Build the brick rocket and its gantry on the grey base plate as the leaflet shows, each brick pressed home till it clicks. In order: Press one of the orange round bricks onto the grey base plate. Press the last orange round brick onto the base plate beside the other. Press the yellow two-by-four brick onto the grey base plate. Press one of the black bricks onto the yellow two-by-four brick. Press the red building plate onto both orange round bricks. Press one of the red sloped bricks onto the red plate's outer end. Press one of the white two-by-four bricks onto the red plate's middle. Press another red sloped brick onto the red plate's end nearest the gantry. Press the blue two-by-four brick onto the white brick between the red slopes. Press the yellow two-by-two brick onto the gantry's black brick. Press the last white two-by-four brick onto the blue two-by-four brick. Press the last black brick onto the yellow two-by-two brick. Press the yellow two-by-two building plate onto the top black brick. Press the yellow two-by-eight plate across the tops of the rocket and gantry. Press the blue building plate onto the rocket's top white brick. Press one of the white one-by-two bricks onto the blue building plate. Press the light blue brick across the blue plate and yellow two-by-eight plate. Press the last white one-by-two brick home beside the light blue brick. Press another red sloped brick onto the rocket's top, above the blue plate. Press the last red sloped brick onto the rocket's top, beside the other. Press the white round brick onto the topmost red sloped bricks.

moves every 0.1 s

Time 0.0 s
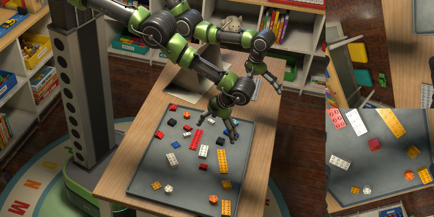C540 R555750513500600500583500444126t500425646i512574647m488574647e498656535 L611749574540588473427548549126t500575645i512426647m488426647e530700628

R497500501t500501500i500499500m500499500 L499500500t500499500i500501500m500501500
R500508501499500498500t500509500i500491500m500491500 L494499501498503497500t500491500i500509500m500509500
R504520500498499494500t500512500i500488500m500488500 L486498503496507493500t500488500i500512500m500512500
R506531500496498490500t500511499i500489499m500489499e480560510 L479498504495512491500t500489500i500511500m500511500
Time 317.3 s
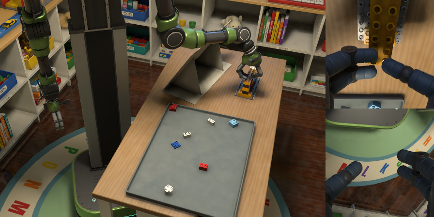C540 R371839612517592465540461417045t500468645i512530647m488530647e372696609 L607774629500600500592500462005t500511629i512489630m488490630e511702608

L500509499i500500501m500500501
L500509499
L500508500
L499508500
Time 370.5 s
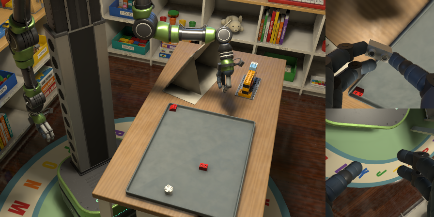C540 R361839591529592474569461438045t500468645i512530647m488530647e363696589 L575765604499600499531499405019t500519645i512477647m488489644e484703629

L548496554501461499500
L548495554501461499500
L548495555501461499500
L548495555501461499500
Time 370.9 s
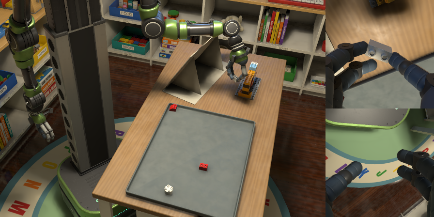C540 R361839591529592474569461438045t500468645i512530647m488530647e363696589 L591763621500600499568500427018t500519645i512477647m488490644e492703630

L549495555501461500500
L549495554501461500500t500492498i500515495m500499500
L547496552501462499500
L542496547501466499500
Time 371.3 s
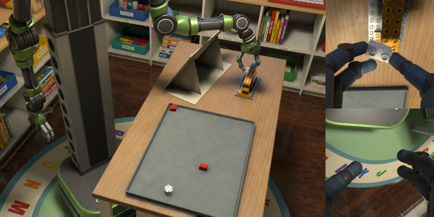C540 R361839591529592474569461438045t500468645i512530647m488530647e363696589 L607762638499600499593500462019t500520645i512478647m488489644e504700633

L536498540501471499500
L526504528501479499500t500492497m500499500
L517510518501486499500t500493497
L509510510
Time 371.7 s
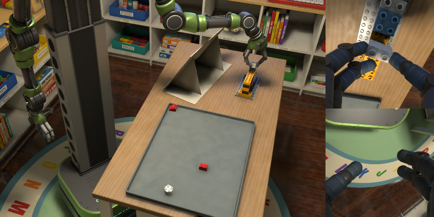C540 R361839591529592474569461439045t500468645i512530647m488530647e363696589 L616763647500600499599500484020t500520645i512478647m488489644e513697635

L504506504t500492498
Lt500489496i500517494m500503499
Lt500487495i500519493m500504498
hold
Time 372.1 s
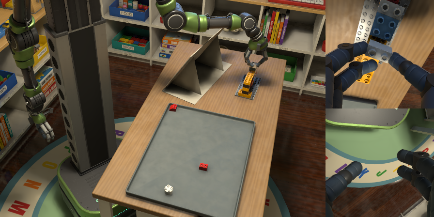C540 R361839591529592474569461438045t500468645i512530647m488530647e363696589 L616764647500600500599500486018t500519644i512478647m488491643e514696636

L499501500t500488496
Lm500501500
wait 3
L498505500502498501500
L498510500503496502500
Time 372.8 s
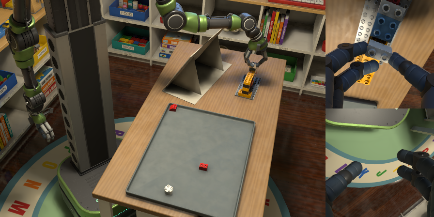C540 R361839591529592474569461438045t500468645i512530647m488530647e363696589 L616765647500600501599500487017t500519644i512478647m488492643e514697636

L499514499
L500515500502498502500
L500512501501499501500
L500508502
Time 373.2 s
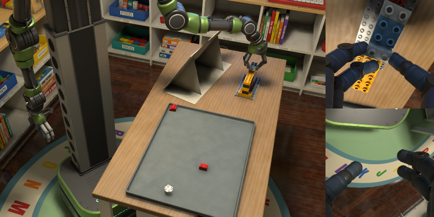C540 R361839591529592474569461438045t500468645i512530647m488530647e363696589 L616769648498600503599503490017t500519644i512478647m488492643e516696635

hold
L500503501t500489497m500499500
L500504500
L499506500
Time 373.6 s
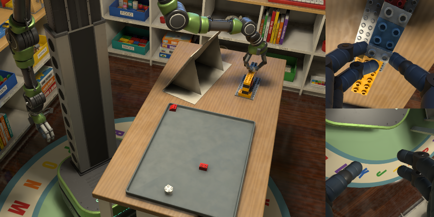C540 R361839591529592474569461438045t500468645i512530647m488530647e363696589 L616770648498600503599502490017t500519645i512478647m488492643e517696635

L499507500
L499509500t500490497i500518494m500499501
L499510500i500517495
L499510500i500517494
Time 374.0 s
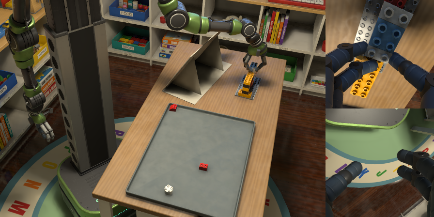C540 R361839591529592474569461438045t500468645i512530647m488530647e363696589 L616771648498600503599502490018t500519645i512477647m488491643e517695636

L499509499t500491497
hold
Li500519494
Lt500490497i500521493m500502499
Lt500489497
Lm500502499
L498506500
L498502500
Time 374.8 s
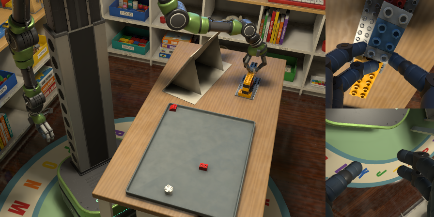C540 R360839591529592474569461438045t500468645i512530647m488530647e363696589 L616772648498600503599502490016t500518644i512477647m488492643e518695635

L498500500t500494498i500511497
Lt500499500i500500501
Lt500501500i500498500m500498500
Lt500502500i500498500m500496501
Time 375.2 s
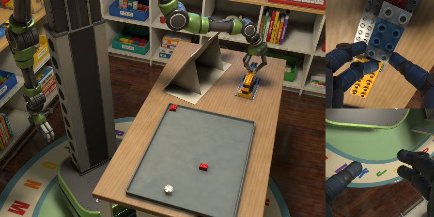C540 R361839591529592474569461438045t500468645i512530647m488530647e363696589 L616771648498600503599502490019t500520645i512475647m488492643e517695635

Lt500504500i500497500m500495501
Lt500508500i500493500m500487502
Lt500509500i500495499m500485502
Lt500506500i500499499m500487502
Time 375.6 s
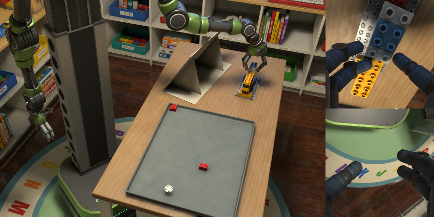C540 R361839591529592474569461438045t500468645i512530647m488530647e363696589 L616772648498600503599502490035t500527645i512470647m488481645e517695635

Lm500492502
Lm500495501
L501493499t500500501m500497501
L503480499500501500500
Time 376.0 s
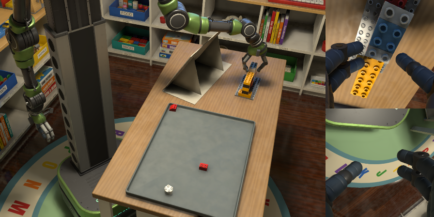C540 R361839591529592474569461438045t500468645i512530647m488530647e363696589 L616771648498600503599502490041t500530645i512471646m488473646e517695635

L513475499500503500500
L530479499500507500500
L544487494500515500500
L551493487500524500500
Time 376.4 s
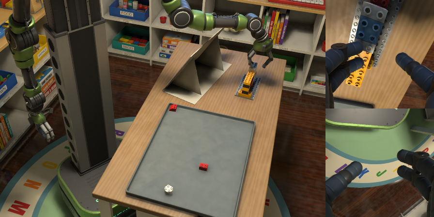C540 R361839591529592474569461438045t500468645i512530647m488530647e363696589 L624764647498600503598503483041t500530646i512471646m488472647e524692636

L541495477500534500500
L522495467499543500500
L500495459499550499500
L484495455499553499500
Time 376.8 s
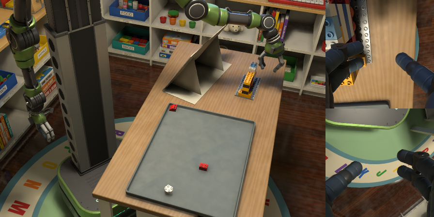C540 R361839591529592474569462438045t500468645i512530647m488530647e363696589 L633763638498600504582504443041t500530646i512471646m488472647e537684636

L474495454499555499500
L468495454498556500500
L465496456498556500500
L463497458498557501500
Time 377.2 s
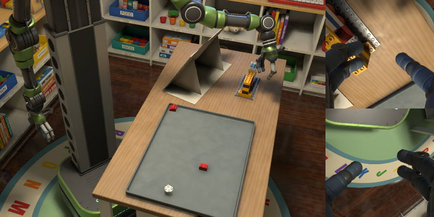C540 R361839591529592474569461438045t500468645i512530647m488530647e363696589 L624761624501600503534503406041t500530646i512471646m488472647e533686633

L461496460499556501500
L459496461499556501500
L458496463500556501500
L457496465500557501500
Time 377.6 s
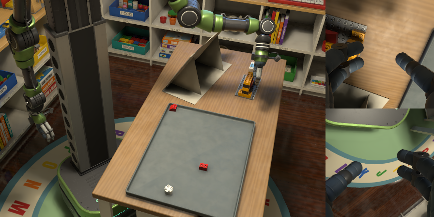C540 R361839591529592474569461438045t500468645i512530647m488530647e363696589 L611760611503600501472502404041t500530646i512471646m488472647e530689629

L454496466502555497500
L451496467504552489500
L448496468506549481500
L448496471507547475500
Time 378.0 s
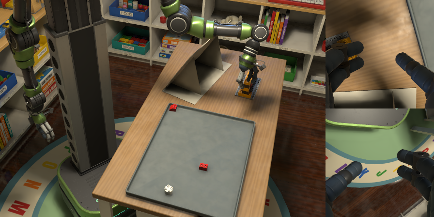C540 R361839591529592474569462438045t500468645i512530647m488530647e363696589 L597759601514599501424511436041t500530646i512471646m488472647e517695624

L450496475508547473500
L454496480508549475500
L458496483509551478500
L462497486510553483500
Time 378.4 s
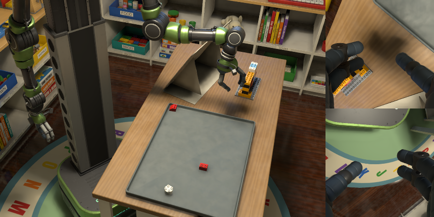C540 R360839591529592474569461438045t500468645i512530647m488530647e363696589 L582757593540591493409539485041t500530646i512471646m488472647e493702625

L464498487511554487500
L466498489512554490500
L466498489514555493500
L466497490515555495500
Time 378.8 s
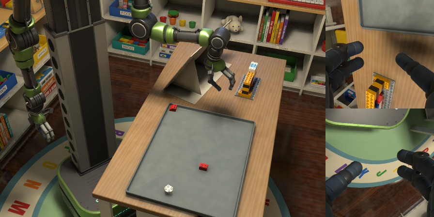C540 R361839591529592474569461438045t500468645i512530647m488530647e363696589 L571756590544587478424549543041t500530646i512471646m488472647e481704629

L464497491517555498500
L463497492518554500500
L460497494519553503500
L456497496520552505500
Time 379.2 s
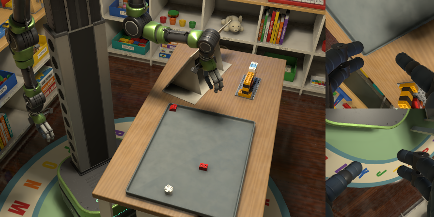C540 R361839591529592474569461438045t500468645i512530647m488530647e363696589 L559754587530591472466537586041t500530646i512471646m488472647e475703632

L453499500520547507500
L451503505519540508500
L448514512517530509500
L445530519517521510500
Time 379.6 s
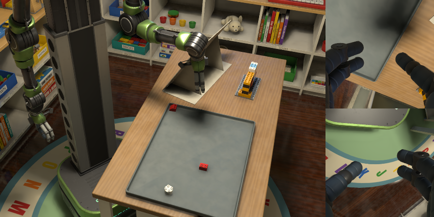C540 R361839591529592474569461438045t500468645i512530647m488530647e363696589 L543755588511598483509516598041t500530646i512471646m488472647e470703637

L441540525516514510500
L440541531513510508500
L447541529509507506500
L461544523505505503500
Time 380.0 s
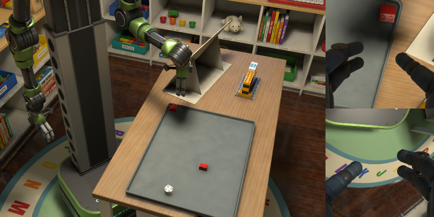C540 R361839591529592474569461438045t500468645i512530647m488530647e363696589 L524767598501600498522502598041t500530646i512471646m488472647e464701647

L477548514
L489550507501502501500
L496542502
L499527500
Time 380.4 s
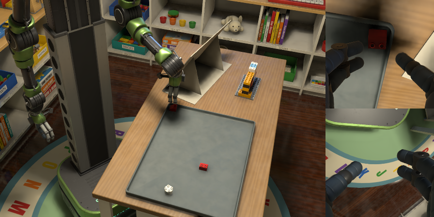C540 R360839591529592474569461438045t500468645i512530647m488530647e363696589 L518782602500600500525500597041t500530646i512471646m488472647e464700649

hold
L500505500
hold
hold
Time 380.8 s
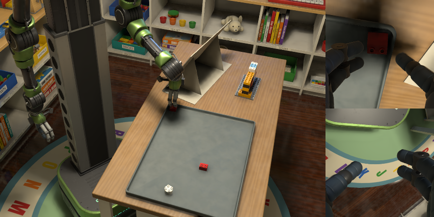C540 R361839591529592474569461438045t500468645i512530647m488530647e363696589 L518785602500600500525500597041t500530646i512471646m488472647e465701648

hold
hold
L501502499
L502502499
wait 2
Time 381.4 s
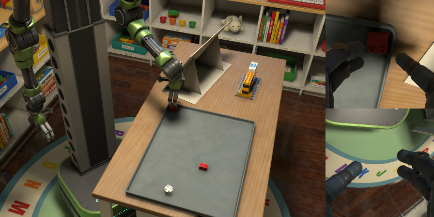C540 R361839591529592474569461438045t500468645i512530647m488530647e363696589 L518786602500600500525500597041t500530646i512471646m488472647e465701648

hold
L500503500t500495500i500504501m500504500
L500505499500499500500t500494500m500505500
L500508498t500494500i500505500m500505500
L499510497500498500500t500496500i500506500m500505500
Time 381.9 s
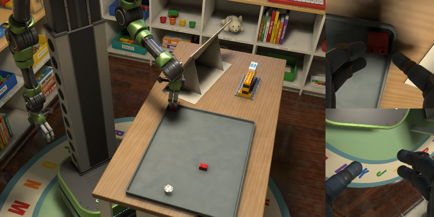C540 R361839591529592474569461438045t500468645i512530647m488530647e363696589 L518787601500600500524500597032t500524646i512475647m488476647e465701647

L499510498t500493498i500506499m500505499
L499509498t500499500i500503500m500502500
L500509498
L500510499
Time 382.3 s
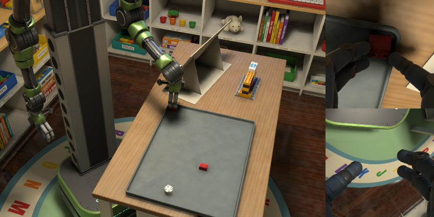C540 R361839591529592474569461438045t500468645i512530647m488530647e363696589 L518789601500600500523500597025t500521645i512479647m488479646e466701646

L500509499
L500507500
L500504499
L500504497
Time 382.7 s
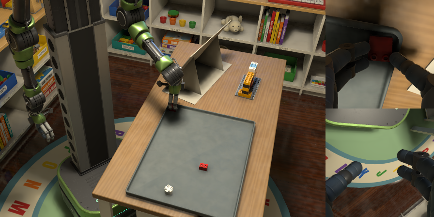C540 R360839591529592474569461438045t500468645i512530647m488530647e363696589 L518791601500600500523500597025t500522646i512479647m488479647e467701646

L500504494
L499504491
L499504488499500500500
L499504487t500498500
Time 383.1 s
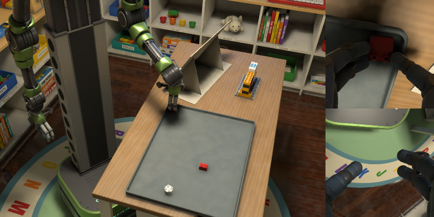C540 R360839591529592474569461439045t500468645i512530647m488530647e363696589 L518791598500600500523499597026t500523646i512479647m488479647e468702645

L499501488
L499501489
L499501491
L499501493
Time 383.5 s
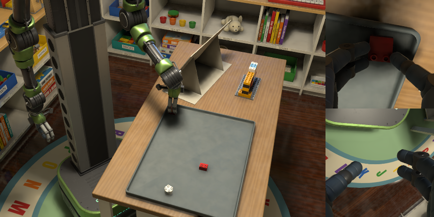C540 R361839591529592474569461438045t500468645i512530647m488530647e363696589 L517791595500600500523500597026t500522646i512479647m488479647e470702643

L500498496
L500494498t500503500i500496500m500497500
L500491499t500511500i500490500m500490500
L499490500t500510500
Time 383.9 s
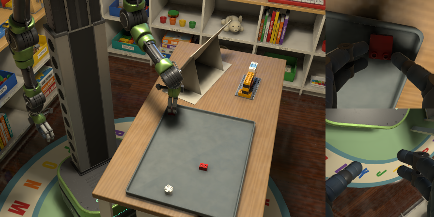C540 R361839591529592474569461438045t500468645i512530647m488530647e363696589 L517790594500600500523500597033t500526646i512476647m488476647e470702643

L498491500
L498492501
L498494501
L498495500
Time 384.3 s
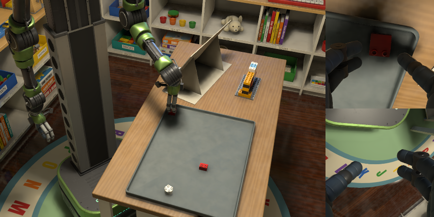C540 R360839591529592474569461438045t500468645i512530647m488530647e363696589 L516787594500600500523500597046t500532646i512469647m488469647e469702645

hold
hold
hold
hold
L500506500500501500500
